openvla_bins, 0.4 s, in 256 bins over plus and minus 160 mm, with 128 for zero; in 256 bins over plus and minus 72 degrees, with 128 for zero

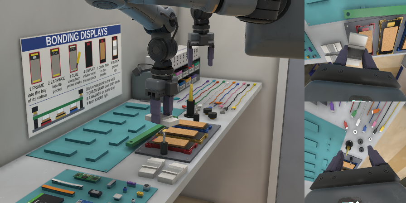R 192 -154 1588, 0 96 27, 98 -6 19, 74. L 29 48 1196, -1 97 26, 68 -19 71, 43. Base. Camera 476, 0 -96 -27

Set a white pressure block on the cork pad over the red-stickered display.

128 128 128 128 128 128 199 149 159 163 129 102 121 101 128 128 128
